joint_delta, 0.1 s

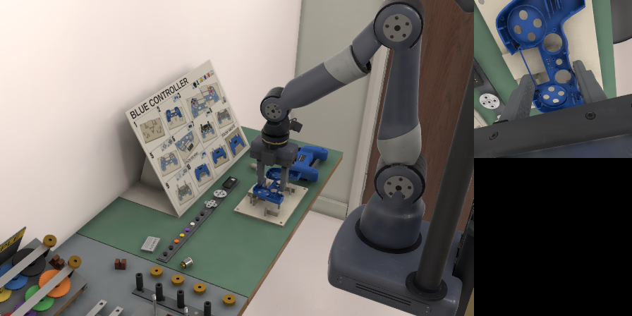R joints -7 15 113 0 52 97, 366 41 65, -1 0 -100, -100 0 1, 51. Torso joints 459. Base. Camera -60 1180 858, 36 -78 -51, -90 -44 4

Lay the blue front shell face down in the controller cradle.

R500505501500494499492 B500500500
